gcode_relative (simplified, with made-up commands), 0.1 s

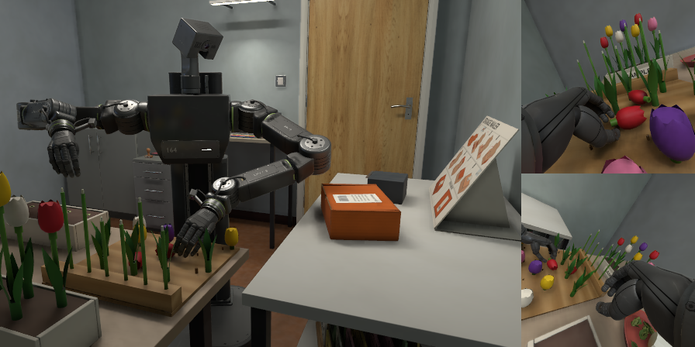R 440 -248 198, 19 24 -95, 93 27 26, 18, tips 13 24 104, 18 54 105, 3 55 106, -10 55 102, -23 57 92. L 549 23 29, 31 -50 -81, -91 8 -40, 19, tips 13 -23 104, 18 -55 105, 3 -56 105, -10 -56 102, -23 -58 92. Base. Camera 1402 179 413, -97 4 -23, 4 100 0

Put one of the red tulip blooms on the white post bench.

T2 G91 G1 X0.7 Y-0.9 Z-0.4 A0.0 B0.0 C0.0 S20.2
